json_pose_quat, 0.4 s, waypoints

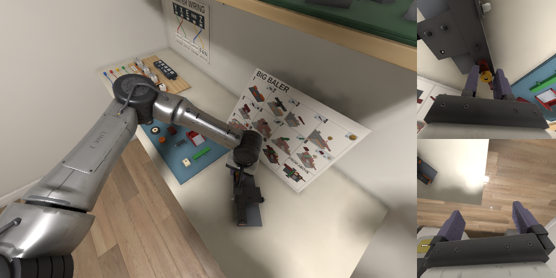R 317 -317 318, 0 0 -100, 0 -100 0, 94. L 486 81 59, 0 0 -100, -11 99 0, 30. Base. Head 34 54. Camera 221 40 604, 49 33 -81, 55 -83 0
{"right": {"position": [0.317, -0.317, 0.318], "rotation": [0.000, -1.000, 0.000, 0.000], "gripper": 0.094}, "left": {"position": [0.486, 0.081, 0.059], "rotation": [0.001, 0.057, -0.998, 0.000], "gripper": 0.030}, "base": [0.000, 0.000, 0.000], "head": [0.587, 0.941]}

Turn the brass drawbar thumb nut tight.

{"left": {"rotation": [0.001, 0.076, -0.997, 0.000], "gripper": 0.024}, "head": [0.580, 0.941]}
